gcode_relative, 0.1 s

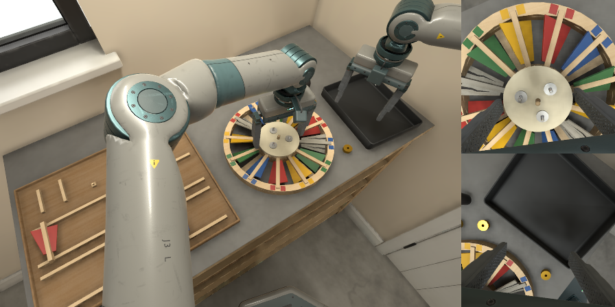R 628 -345 959, 0 0 -100, -78 -62 0, 111. L 630 -109 906, 0 0 -100, -2 100 0, 128. Base. Camera 248 128 1549, 50 -12 -86, -28 -96 -3

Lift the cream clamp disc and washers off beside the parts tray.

T2 G91 G1 X0.0 Y0.0 Z0.0 A0.0 B0.0 C0.0 S128.0
